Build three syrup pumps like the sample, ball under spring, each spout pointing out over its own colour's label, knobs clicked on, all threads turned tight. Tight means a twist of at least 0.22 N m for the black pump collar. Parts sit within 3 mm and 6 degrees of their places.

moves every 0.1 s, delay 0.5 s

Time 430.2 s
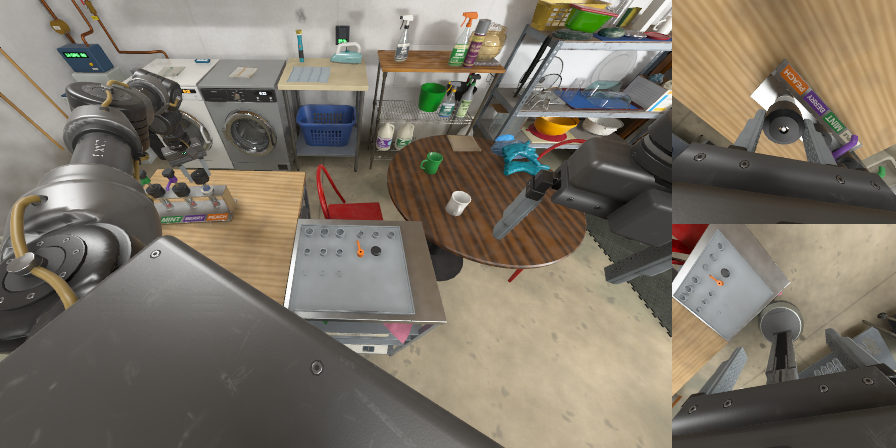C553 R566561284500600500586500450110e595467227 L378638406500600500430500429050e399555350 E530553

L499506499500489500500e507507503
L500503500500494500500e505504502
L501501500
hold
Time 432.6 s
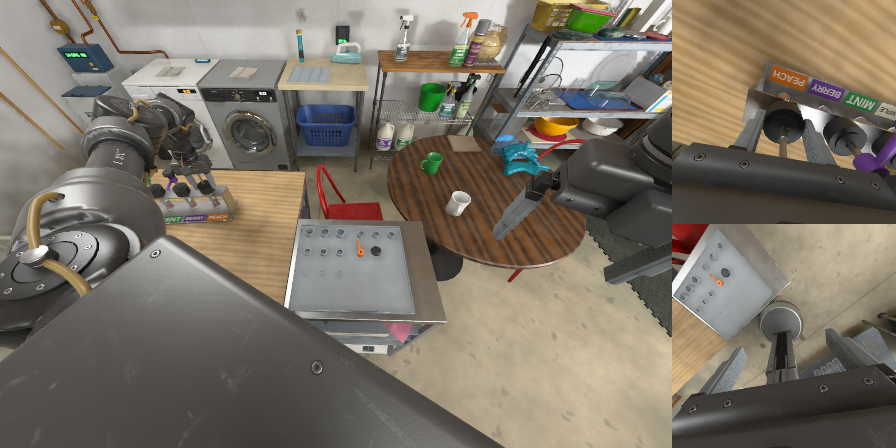C553 R566562284500600500586500450110e595468228 L376651406500600500400500507050e399560350 E530553

L500499500500560500500e501502501
L501499500500561500500
L501499500500561500500e501501501
L501499500500560500500
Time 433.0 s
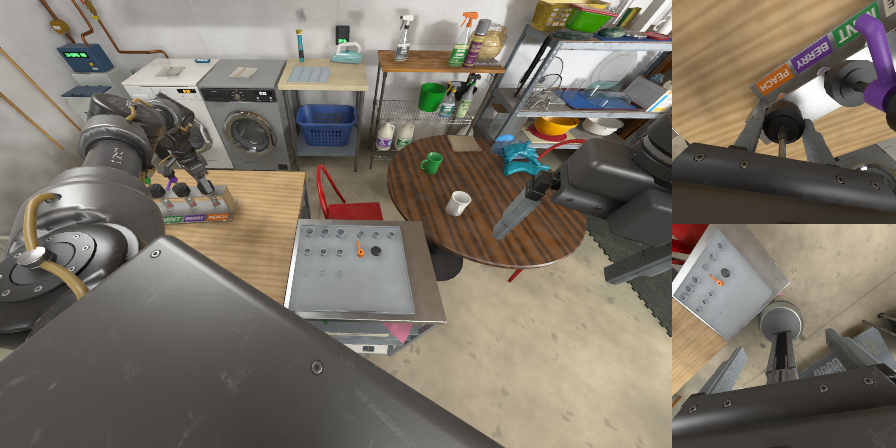C553 R566562284500600500586500450110e595468228 L376651406500600500442500581050e399560350 E530553

L501500500500560500500e503503501
L501500500500560500500
L501500500500560500500e501501501
L501500500500561500500e502502501
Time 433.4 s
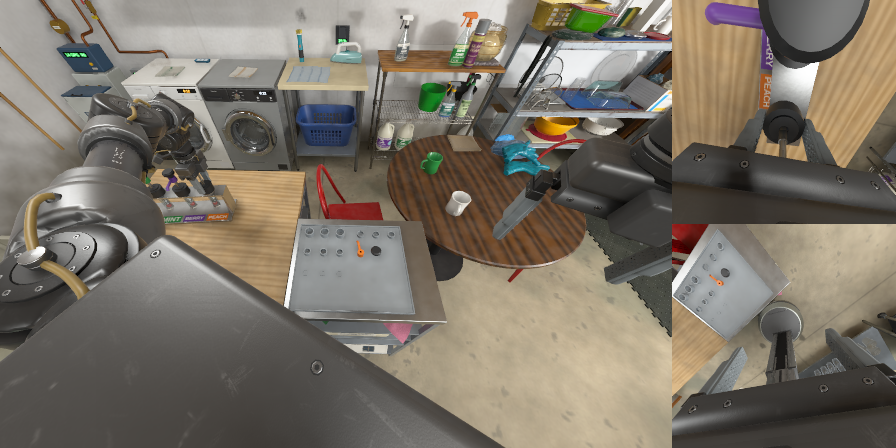C553 R566562284500600500586500450110e595468227 L376651406500600500525500597050e399560350 E530553

L501500499500560500500e500501500
L501500499500560500500e500501500
L501500499500561500500
L501500499500560500500e500500500
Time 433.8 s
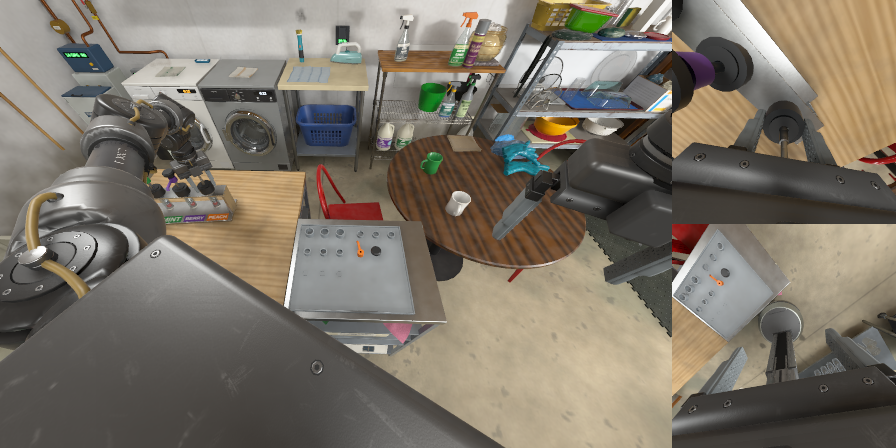C553 R566562284500600500586500450110e595468228 L376651406500600500590500543050e400560350 E530553

L501500499500560500500e501501500
L501499499500560500500
L500500499500556500511
L500499499500536500500
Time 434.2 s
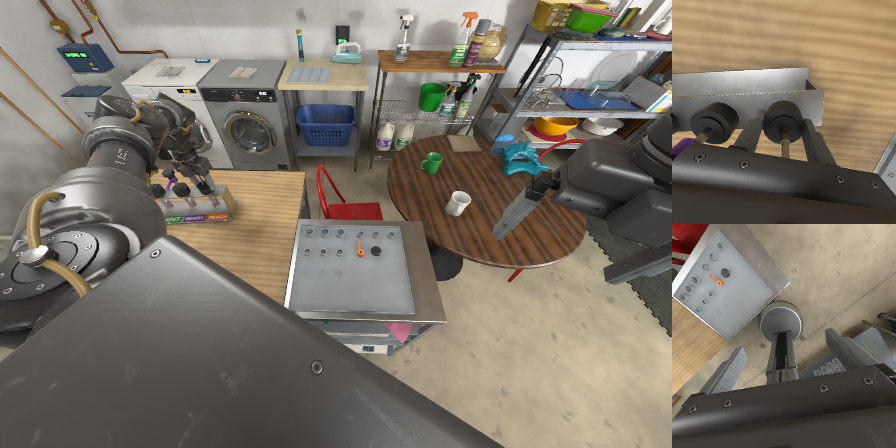C553 R566562284500600500586500450110e595468228 L376651406500600500591500458050e400560350 E530553

hold
hold
hold
hold
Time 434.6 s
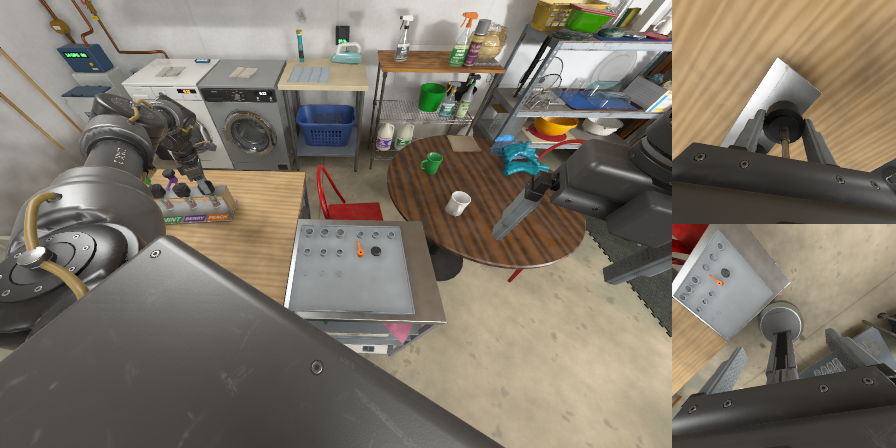C553 R566562284500600500586500450110e595468228 L377651406500600500528500404050e399559350 E530553

L500500500500500500500
hold
hold
L501500500500477500500
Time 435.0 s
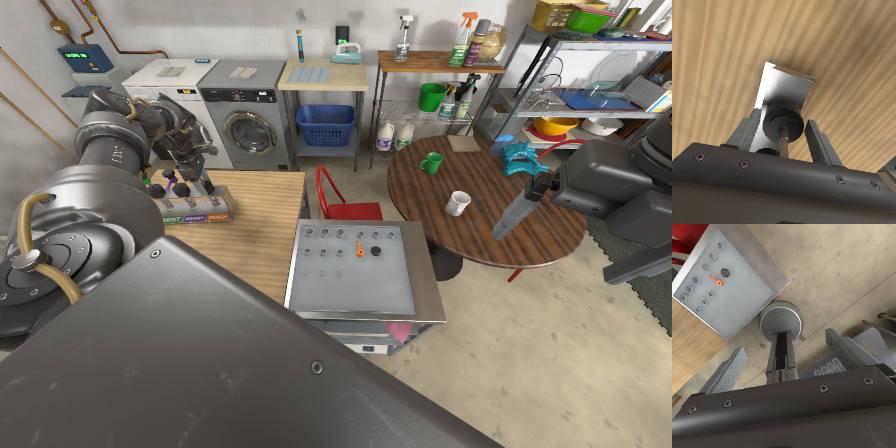C553 R566562284500600500586500450110e595468228 L377651406500600500516500401061e399558350 E530553

L500500500500453500500
L500500500500443500500
L500500500500443500500
L500500500500442500500e512514505
L500499499500442500500
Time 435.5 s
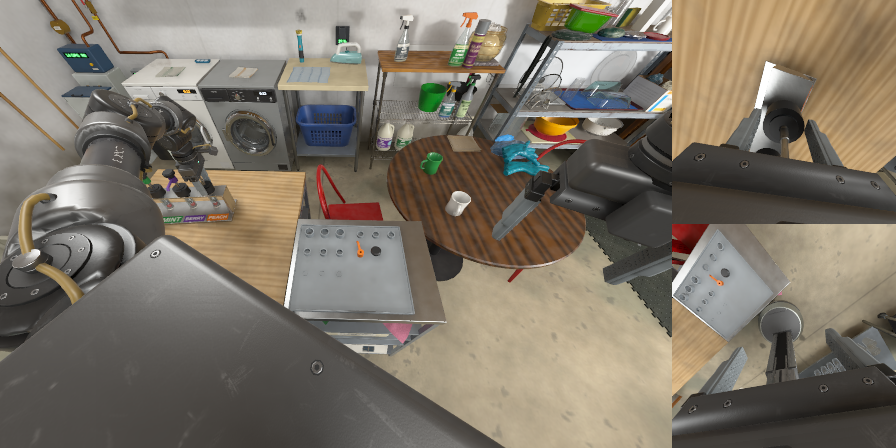C553 R566562284500600500586500450110e595468228 L376651406500600500519500402061e399559350 E530553

L501500499500443500500
L500500500500443500500
L501500500500443500500
L500499500499443500500e505502502
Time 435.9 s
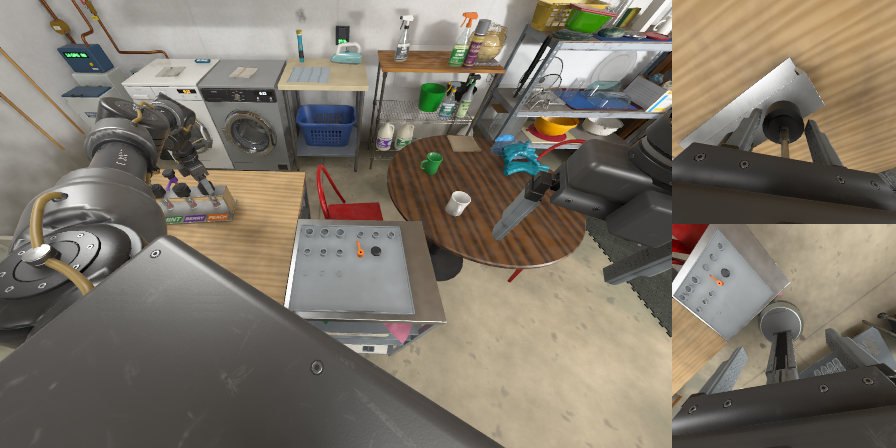C553 R566562284500600500586500450110e595468228 L377651406500600500585500447061e402564351 E530553

L500499500499443500500e499498500
L499500499500442500500e496498498
L499500499500442500500
L499499499500442500500e500500500
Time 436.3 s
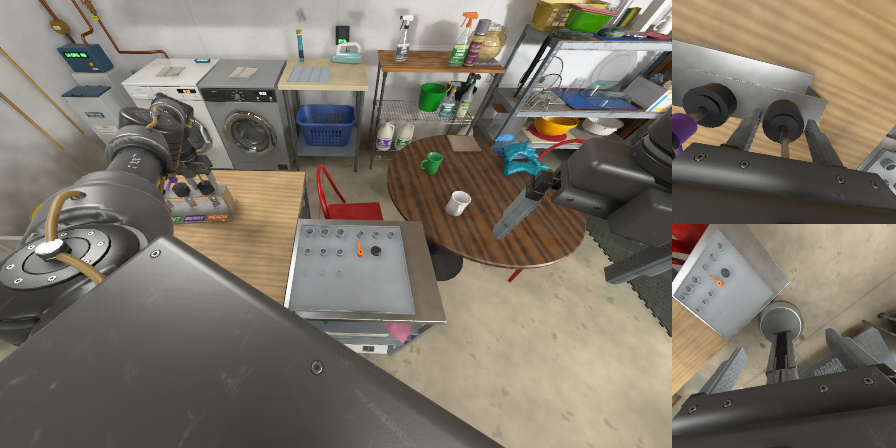C553 R566562284500600500586500450110e595467228 L377651406500600500596500528061e408568353 E530553

L501499500500443501500e500499500
L501500500500443500500
L501500500500443500500e500500500
L500500500500443500500
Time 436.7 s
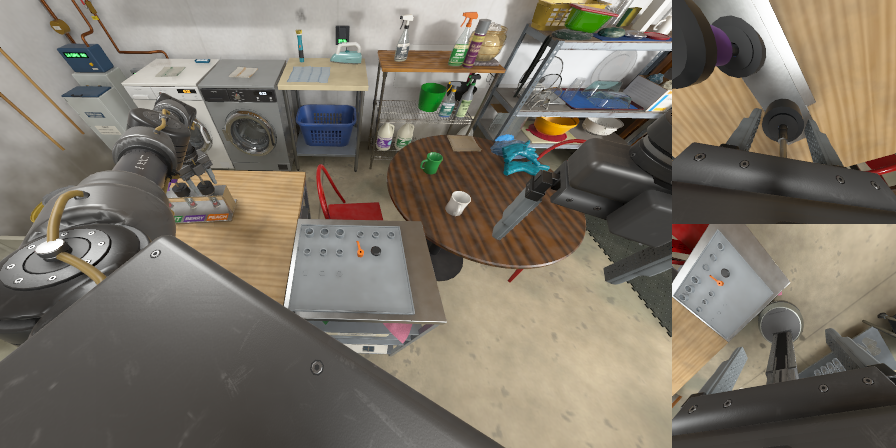C553 R566562284500600500586500450110e595468228 L376651406500600500544500590061e408568353 E530553

L500499500500443500500e498498499
L500500500500442500500
L499500499500442500500e498499500
L500500499500443500500
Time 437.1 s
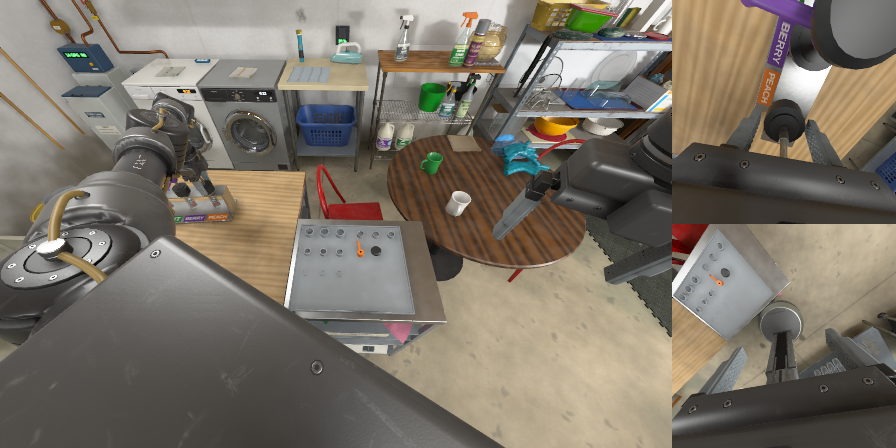C553 R566562284500600500586500450110e595467228 L376651406500600500463500593061e408568353 E530553

L500499500500443499500e499499500
L501500500500442499500e498499499
L500500500500443500500e498499499
L500500500500443500500e500500500
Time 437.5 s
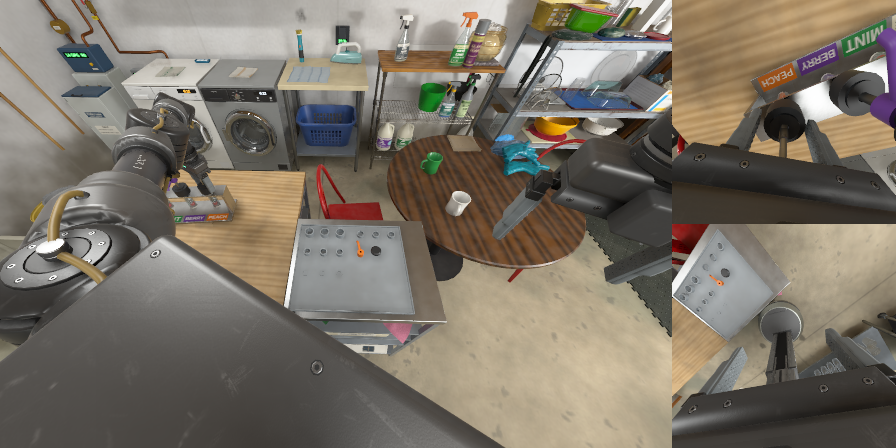C553 R566562284500600500586500450110e595468228 L377651406500600500406500534061e408568353 E530553

L500499500500442500500e500500500
L500499500500446500485
L500499500500466500500
L500500500500487500500
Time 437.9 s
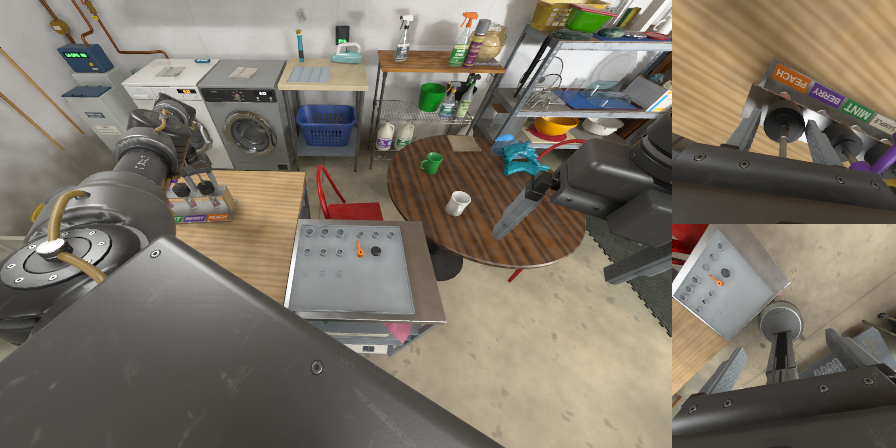C553 R566562284500600500586500450110e595468228 L376651406500600500412500453061e408568353 E530553

L500500500
hold
L500500500500500500494
hold
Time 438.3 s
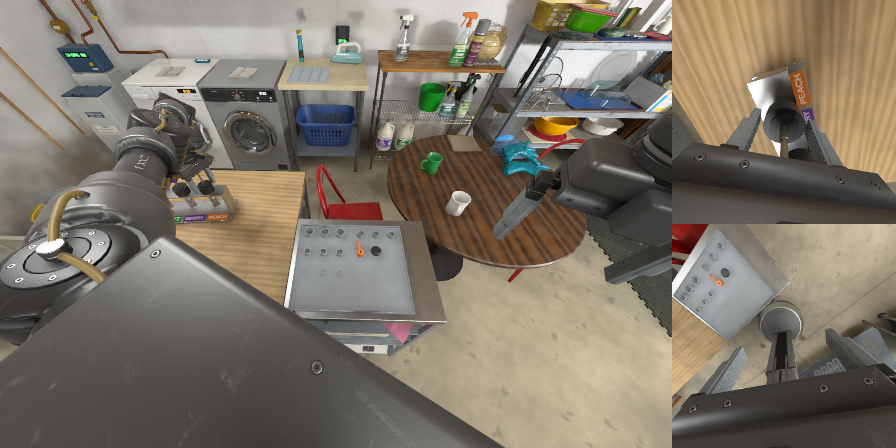C553 R566562284500600500586500450110e595467227 L376650406500600500470500405053e409568353 E530553

hold
L500500500500523500500
L500500500500547500500
L500500500500557500500
L500500500500558500500
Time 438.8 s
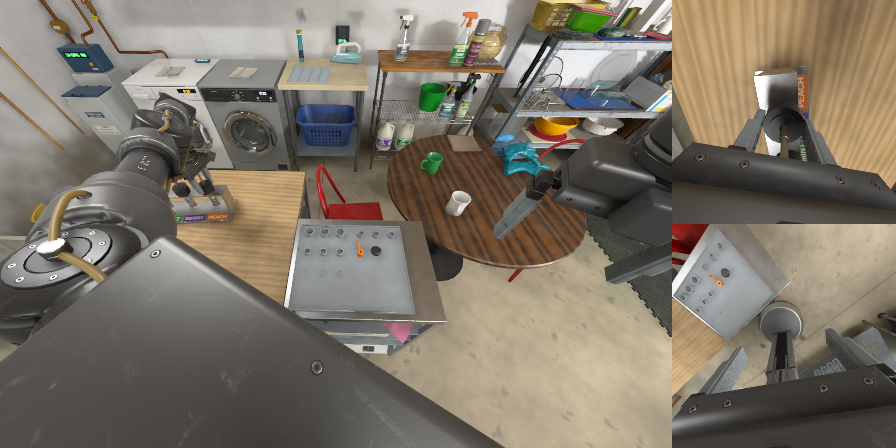C553 R566562284500600500586500450110e595467228 L376651406500600500475500403051e409568354 E530553

L500500500500558500500
L500500500500557500500
L500500500500557500500
L500500500500558500500e496494498
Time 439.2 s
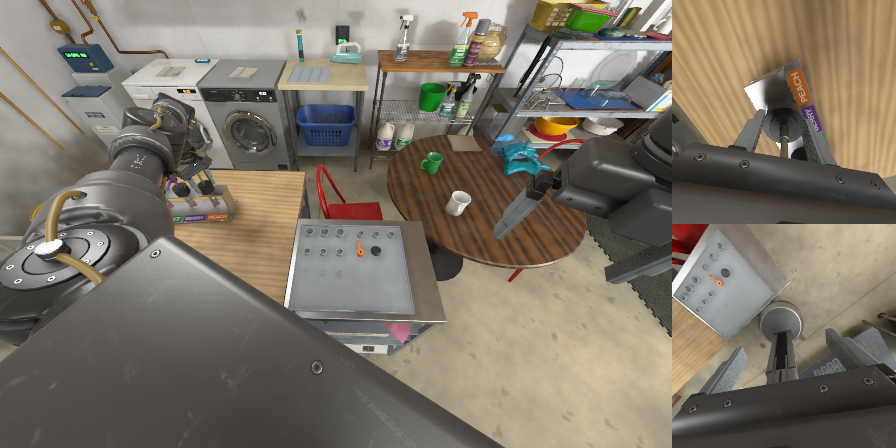C553 R566562284500600500586500450110e595467228 L376651406500600500429500429051e405565352 E530553

L500500500500558500500e499498499
L500500500500557500500e500500500
L501500500500557500500e500500499
L501500500500558500500
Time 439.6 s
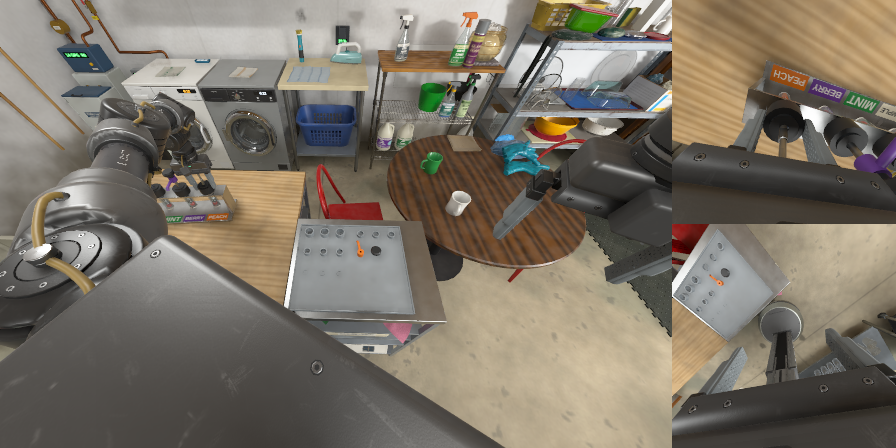C553 R566562284500600500586500450110e595467228 L376651406500600500400500505051e400561350 E530553

L501500500500558500500e500500500
L500500500500558500500
L500500500500557500500e501502500
L501500500500558500500e501502500
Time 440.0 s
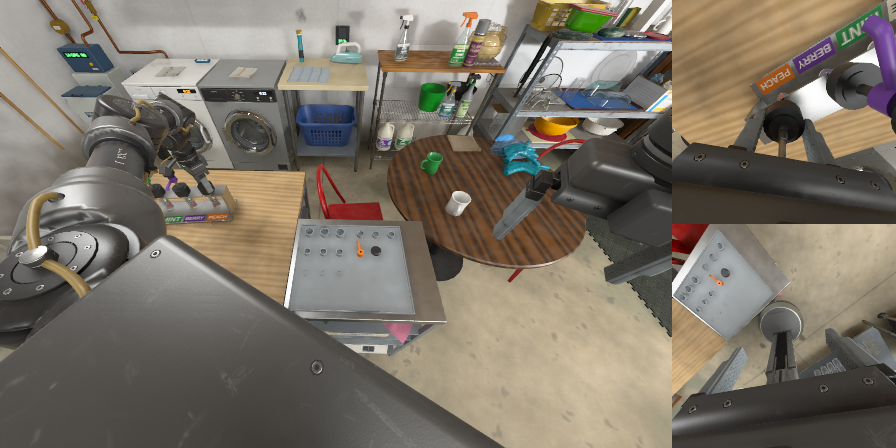C553 R566562284500600500586500450110e595467228 L376651406500600500437500578051e400560350 E530553

L501500500500557500500
L501500500500558500500e499499500
L500500500500557500500e501502501
L500500500500558500500e501502501
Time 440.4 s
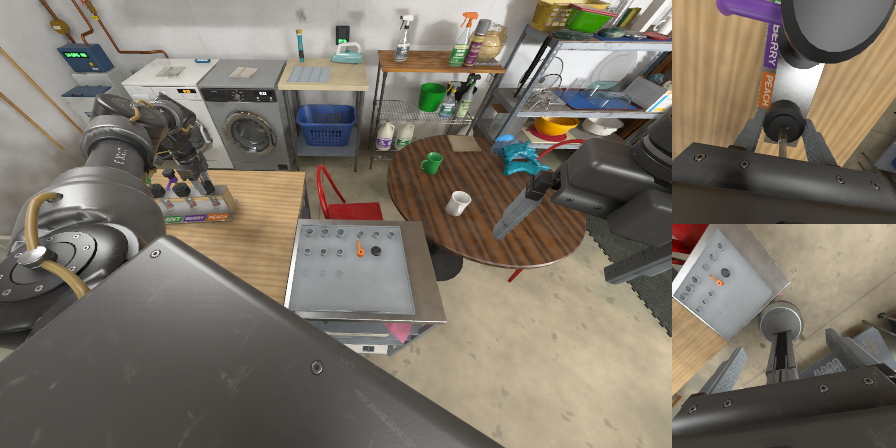C553 R566562284500600500586500450110e595468228 L376651406500600500516500599051e400560350 E530553

L501500500500558500500e501501500
L500500499500558500500e500502500
L500500499500557500500
L500500499500558500500e500501500
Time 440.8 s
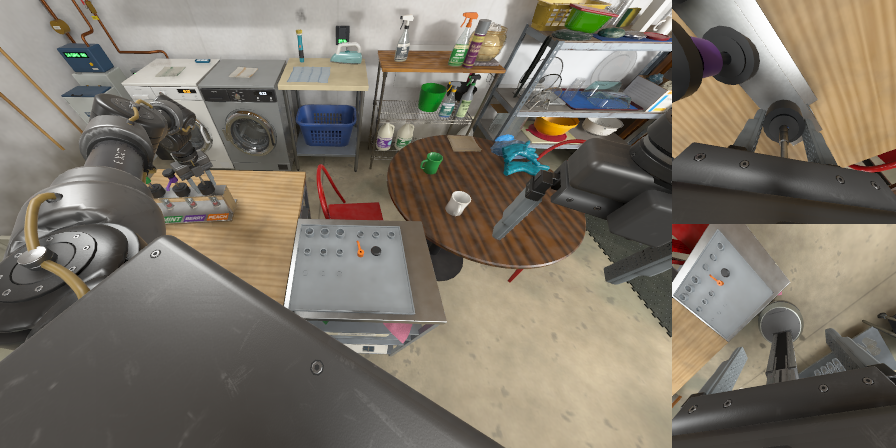C553 R566562284500600500586500450110e595468228 L376651406500600500584500554051e400560350 E530553

L500500500500558500500
L500500500500558500500e501501501
L501500500500558500500
L500500500500554500510
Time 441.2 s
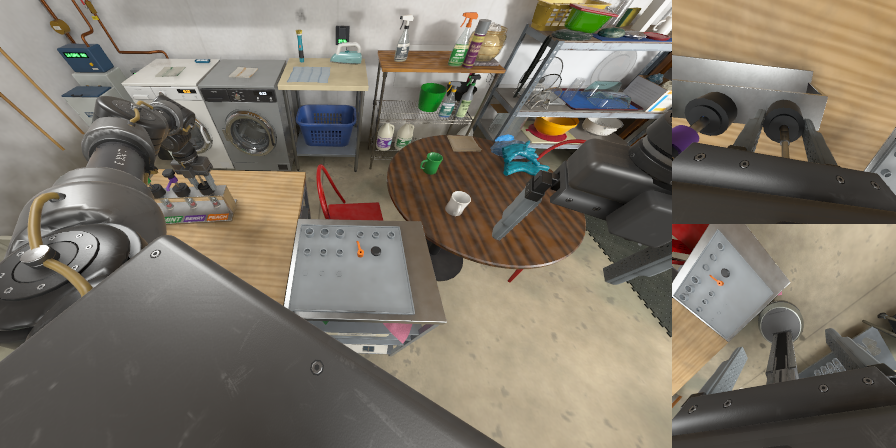C553 R566562284500600500586500450110e595468228 L376651406500600500597500474051e399560350 E530553

L500500500500535500500
hold
hold
hold
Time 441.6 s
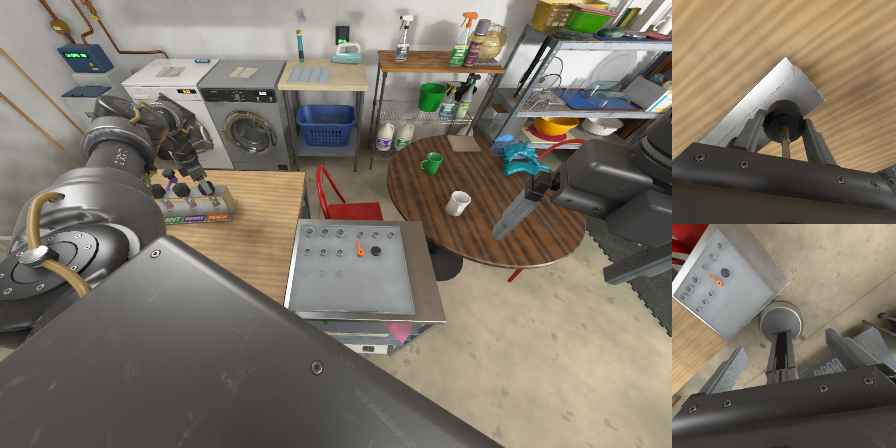C553 R566562284500600500586500450110e595468228 L376651406500600500545500411051e399560350 E530553

hold
L500500500500500500500
hold
hold
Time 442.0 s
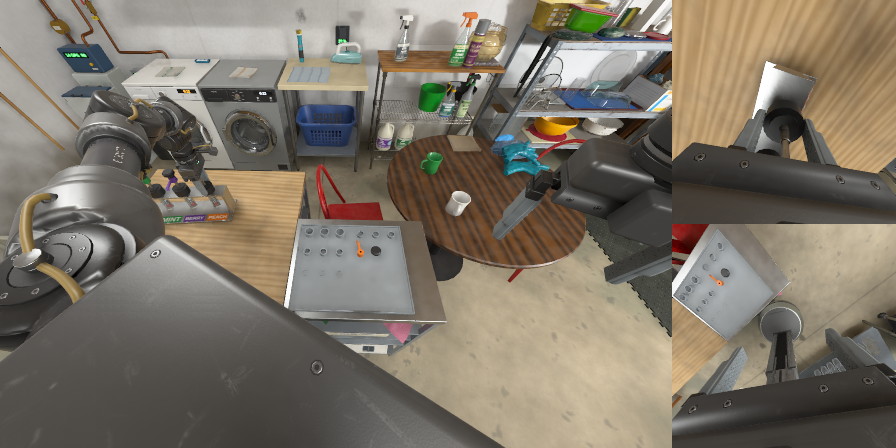C553 R566562284500600500586500450110e595468228 L376651406500600500516500401051e399559350 E530553

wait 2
L501500500500477500500
L500500500500453500500
L500500499500443500500
L500499499500443500500
L500499500500443500500e514514505
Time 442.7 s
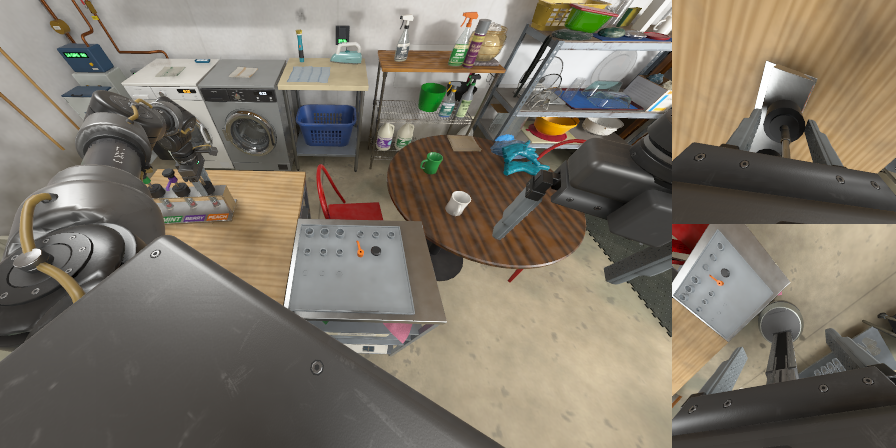C553 R566562284500600500586500450110e595468228 L376651406500600500516500401061e399559350 E530553

L500500500500442500500
L500501499499443500500
L500500499499443500500e514510505
L501499500500443500500e506504502
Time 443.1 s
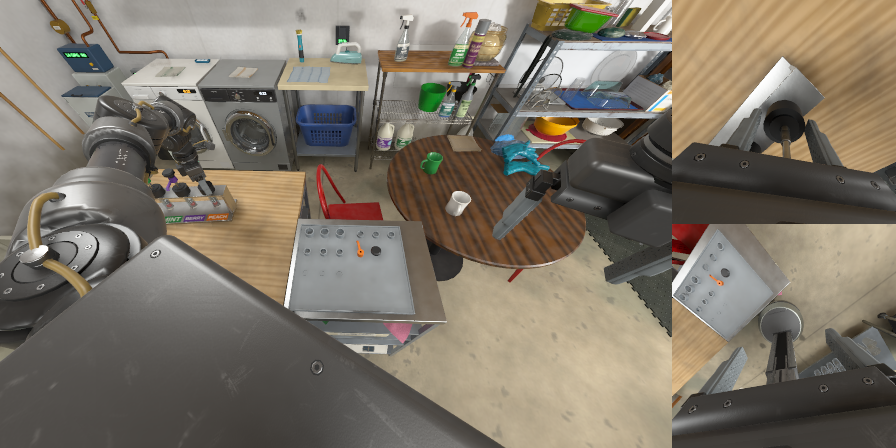C553 R566562284500600500586500450110e595468228 L377652406500600500571500430061e400562350 E530553

L500499500500442500500e500500499
L499500499500443500500e498499499
L500500499500443500500e498499499
L500500500500442500500
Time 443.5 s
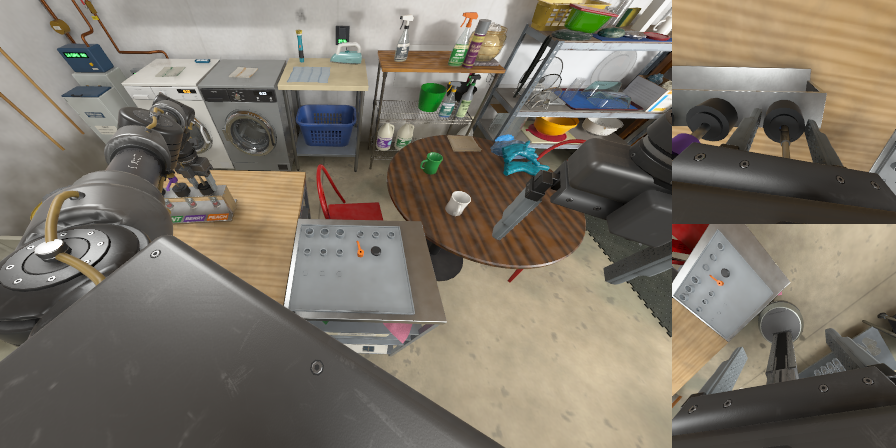C553 R566562284500600500586500450110e595468228 L376652406500600500600500506061e408568353 E530553

L500500500499442500500e502501501
L501500500499443500500e499499500
L500499500500443501500
L500499500500443501500e501500499
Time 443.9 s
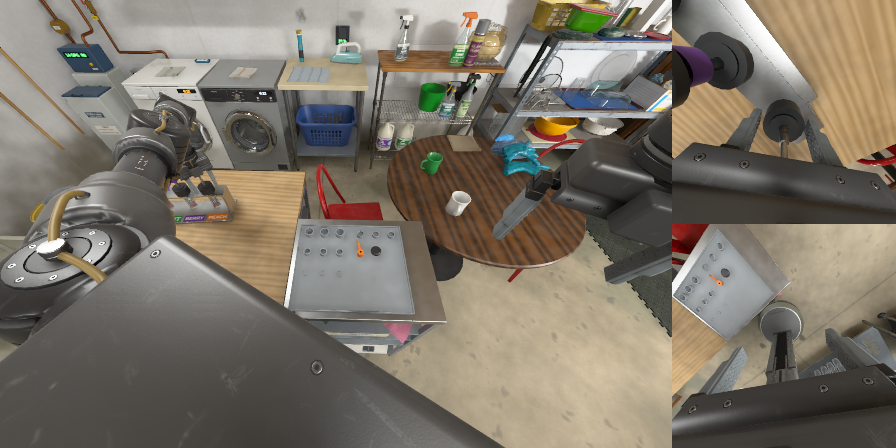C553 R566562284500600500586500450110e595468228 L376652406501600500562500578061e408568353 E530553

L500500500500443500500e498498499
L500500499500442500500e497498499
L500500499500442500500e499500500
L500499500500443500500e500500500
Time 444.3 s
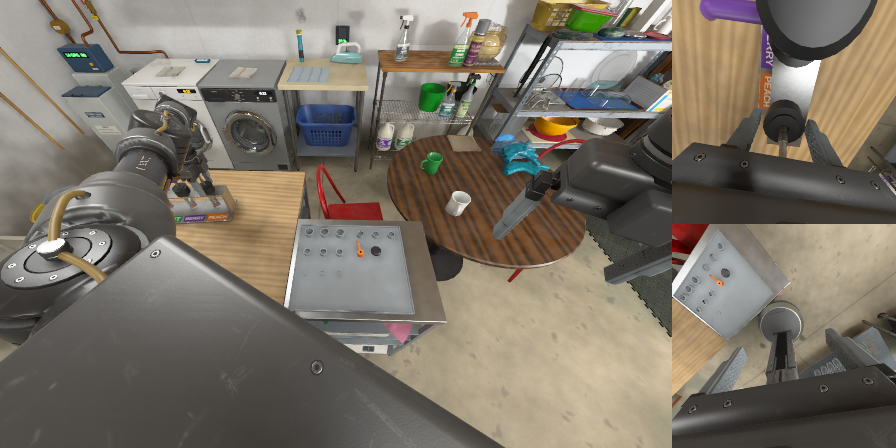C553 R566562284500600500586500450110e595468227 L376651406500600500483500599061e408568353 E530553

L500499500500443500500e501500501
L501500500500443500500e501500500
L500500500500443500500e500500500
L500500500500442500500e498499499
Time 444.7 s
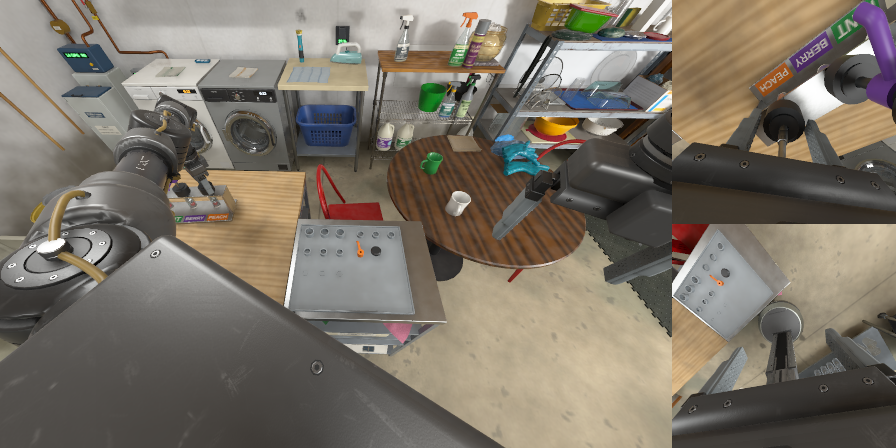C553 R566562284500600500586500450110e595468228 L376652406500600500415500553061e408568353 E530553

L500500500500442500500
L500499500500442500500e502501501
L500500500500446500486
L500500499500466500500e502502501
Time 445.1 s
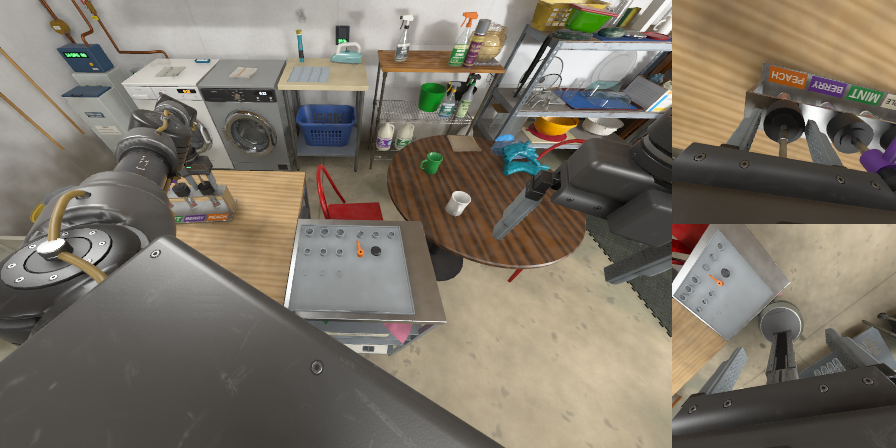C553 R566562284500600500586500450110e595468228 L376652406500600500404500473061e408568353 E530553

L501500499500487500500
hold
hold
L499500500501500500495
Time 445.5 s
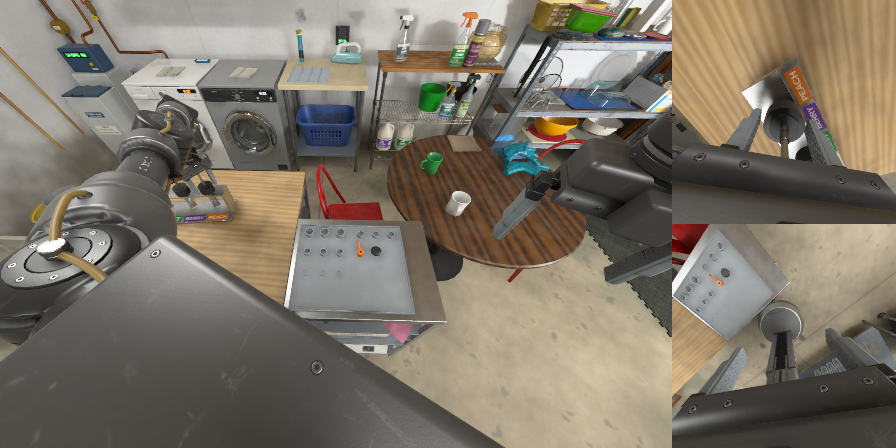C553 R566562284500600500586500450110e595468228 L376652406500600500455500411061e409569353 E530553

hold
hold
hold
L499500501500524501500
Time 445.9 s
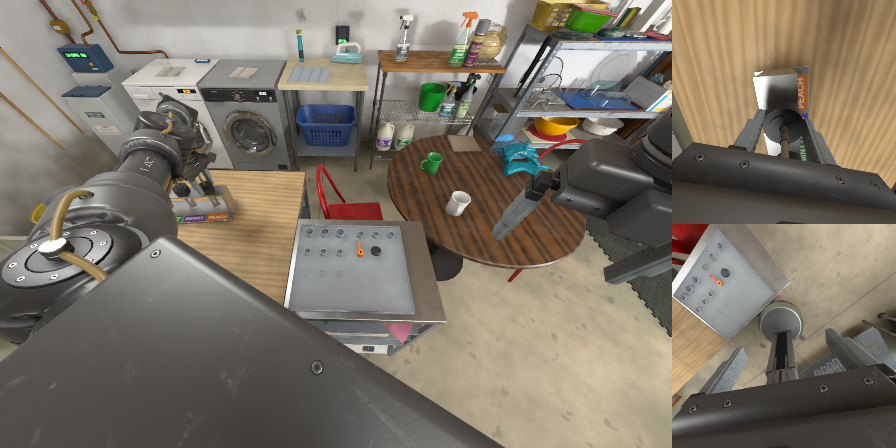C553 R566562284500600500586500450110e595468228 L377652406500600500475500403051e410569353 E530553

L499500501500549501500e486489496
L499500501500560500500
L499500501500559500500
L499500501500560500500
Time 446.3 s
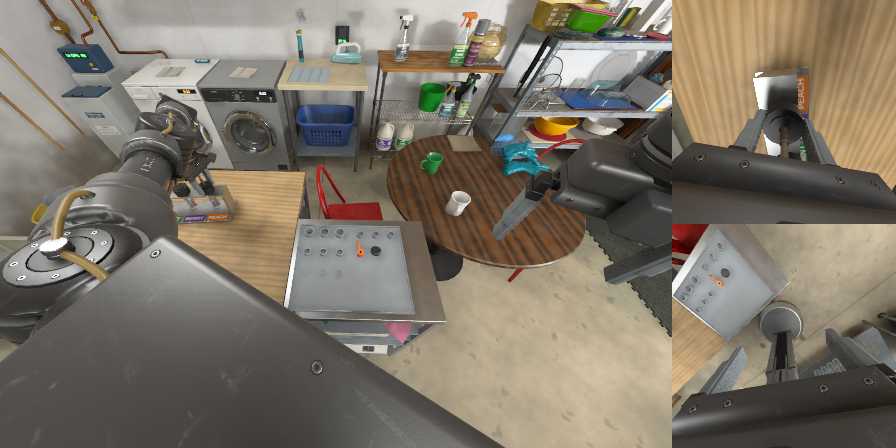C553 R566562284500600500586500450110e595468228 L377652406501600500475500403050e410570354 E530553

L499500501500560500500
L500500501500560500500
L500500501500560500500e495493498
L500500501500560500500e499498499
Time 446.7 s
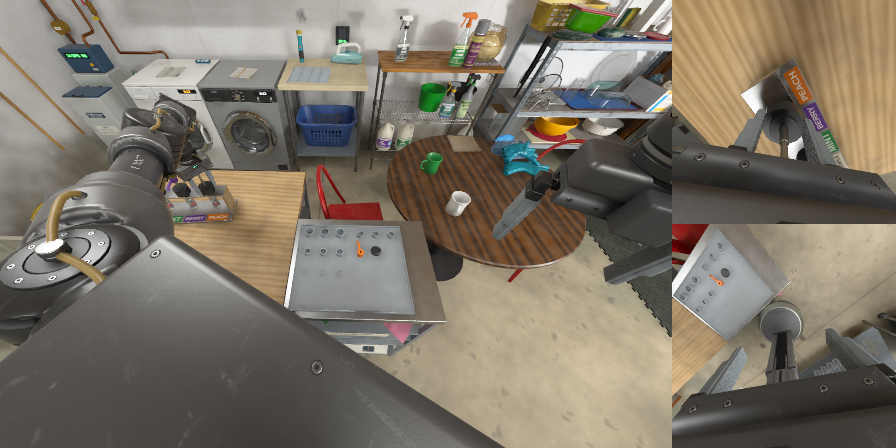C553 R566562284500600500586500450110e595468228 L377652406500600500421500439050e404565352 E530553

L501500501500560500500e500500500
L501500501500560500500e501501500
L501500501500560499500e501500500
L502500500500559499500e501501500
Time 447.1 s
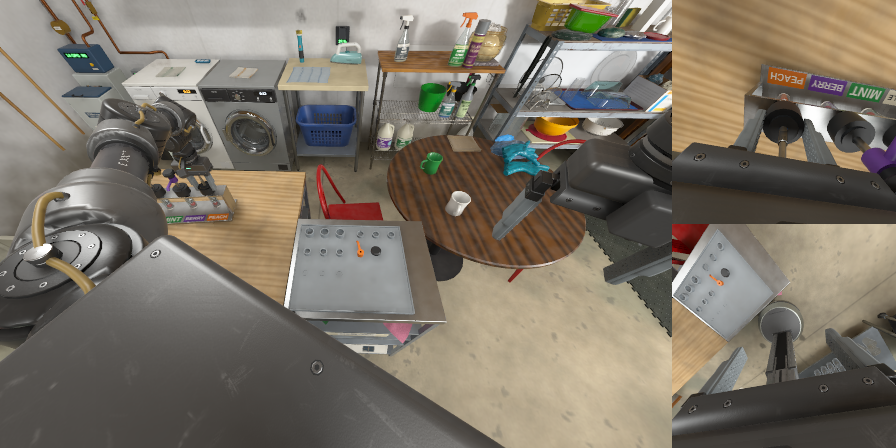C553 R566562284500600500586500450110e595468228 L376652406500600500402500520050e400561350 E530553

L502500500500560499500e500500500
L502500500500560500500e500501500
L502500500500559500500
L502500499500559500500e500502500
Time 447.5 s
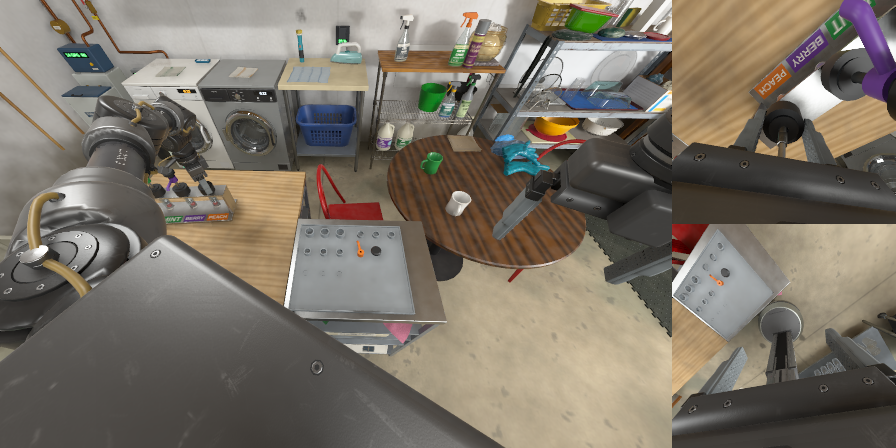C553 R566562284500600500586500450110e595468228 L376652406500600500453500588050e400561350 E530553

L502500499500560500500
L502500499500560500500e500502501
L502500499499560500500
L501500499499560500500e502499501
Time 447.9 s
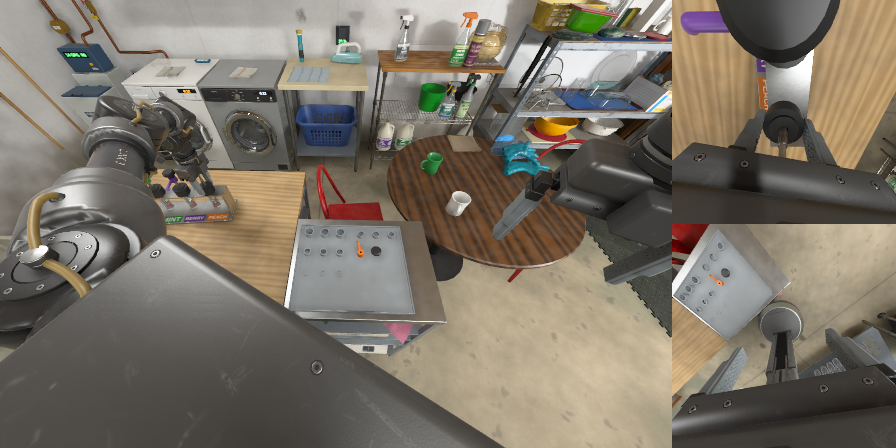C553 R566562284500600500586500450110e595468228 L376652406500600500536500593050e400561350 E530553

L501500498500557500500e499501500
L501499498500547500500
L500499499500535500500
L500499499499522500500e503501501
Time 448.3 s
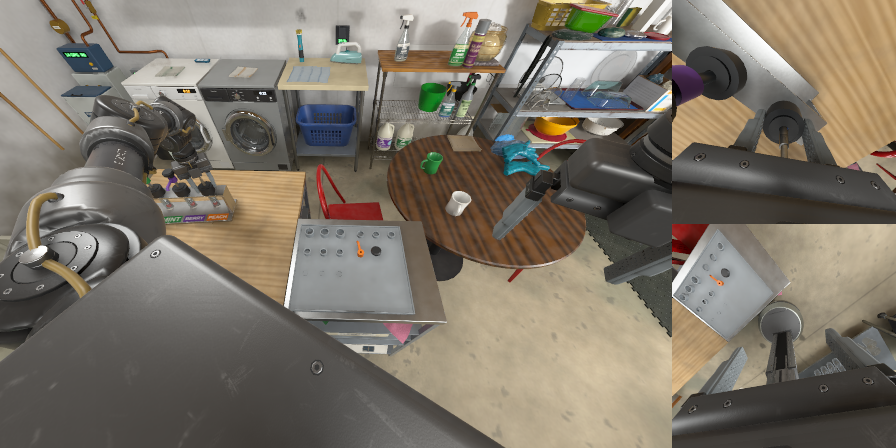C553 R566562284500600500586500450110e595467227 L376652406500600500595500533050e400561350 E530553

L499499497499513500500
L499499497500507500500
hold
hold
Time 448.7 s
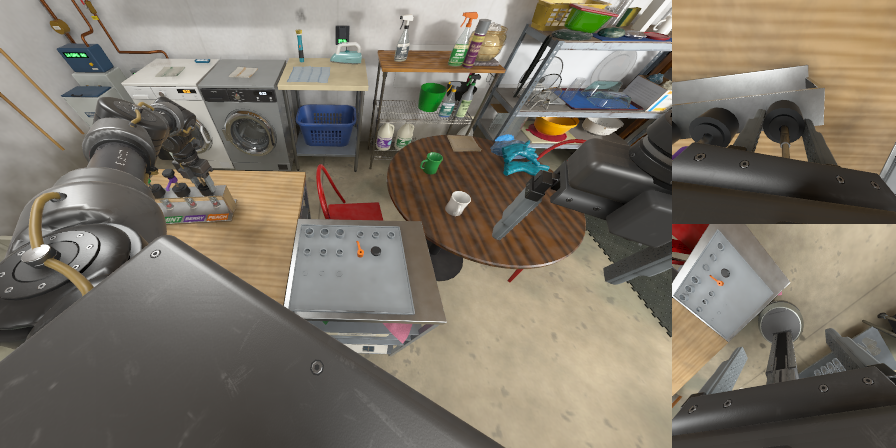C553 R566562284500600500586500450110e595468227 L377652406500600501592500460051e400561350 E530553

hold
L499499498500505500500
L499499498500508500510
L499499498500507500500
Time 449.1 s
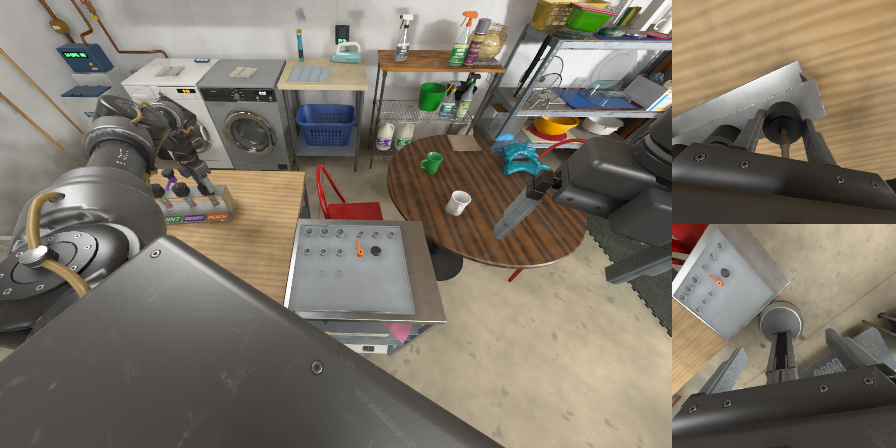C553 R566562284500600500586500450110e595467227 L376652406500600500584500446051e399560350 E530553

hold
L500500500
hold
hold
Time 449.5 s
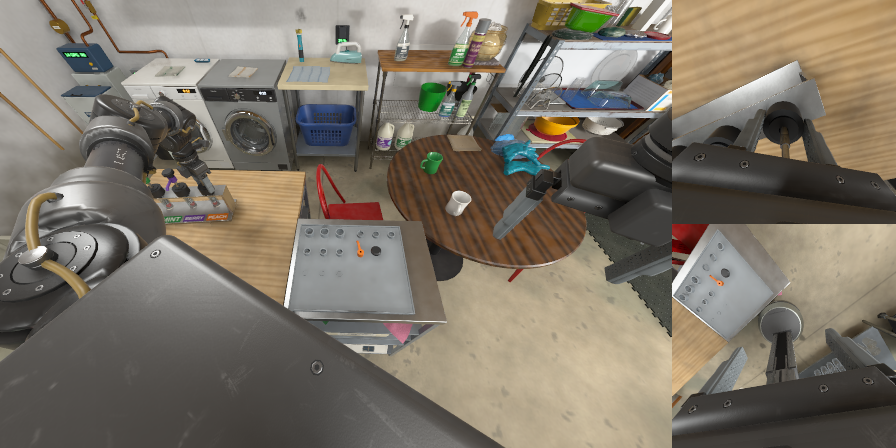C553 R566562284500600500586500450110e595467227 L376652406500600500582500443051e399560349 E530553

hold
hold
hold
L500490500
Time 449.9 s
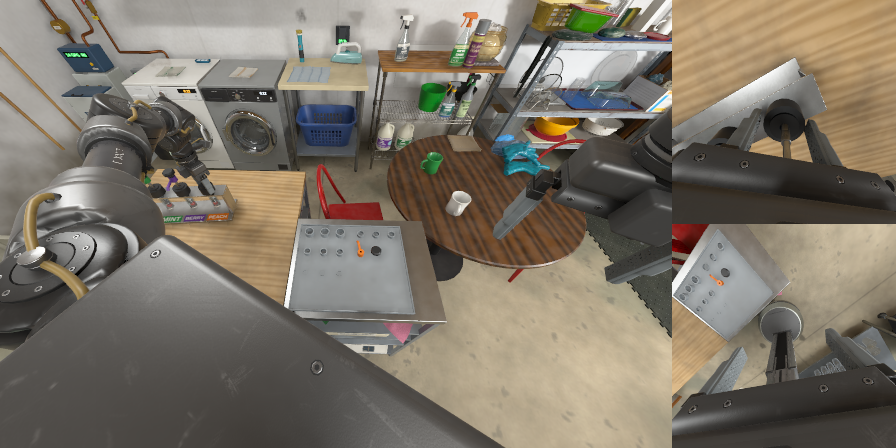C553 R566562284500600500586500450110e595467228 L376652406501600500579500439061e399560350 E530553

L501479500500501500500e498491500
L502470499500503500500
L504466497499506500500
L507466496499509500500
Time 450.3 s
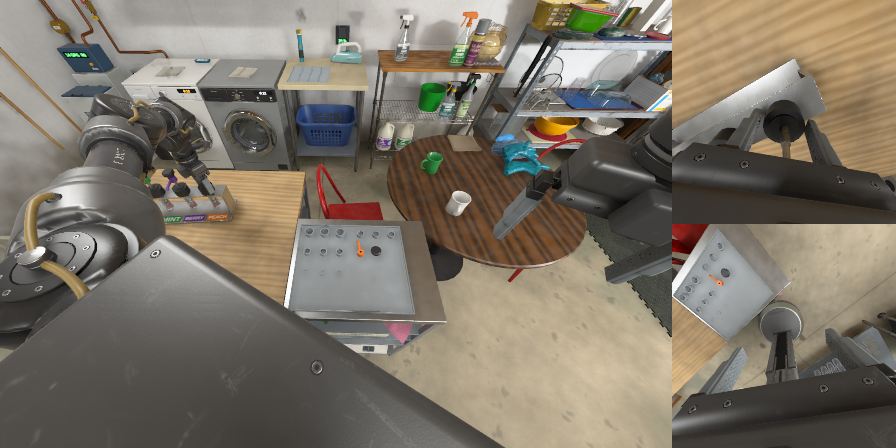C553 R566562284500600500586500450110e595467227 L376652406500600500579500439061e399560350 E530553

L512468495500510500478
L516473493500511500500
L521476492500512500500
L526480491500512500500
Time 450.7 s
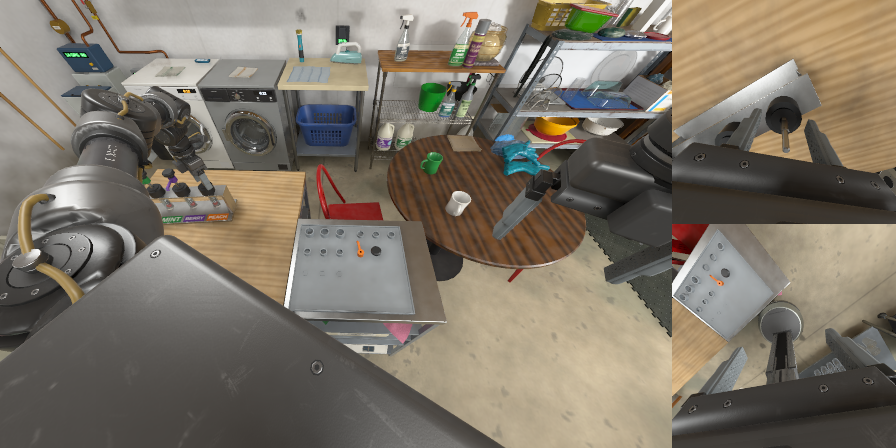C553 R566562284500600500586500450110e595468227 L377643406501600500577500437061e397554349 E530553

L530484489499512500500
L535489487499513500500
L540492485500515500500
L544496484500516500500
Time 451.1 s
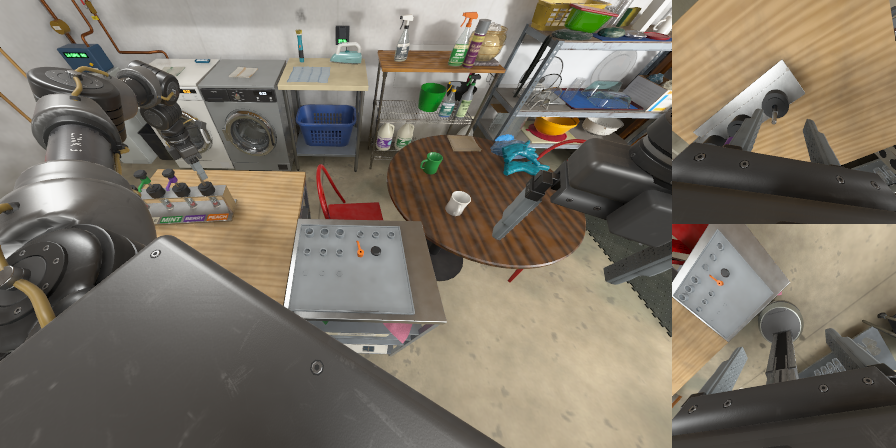C553 R566562284500600500586500450110e595468228 L382630404500600500567500425042e390545344 E530553

L544499483500516500500
L547503483499517500500
L550506482499518499500
L555510480499520499500
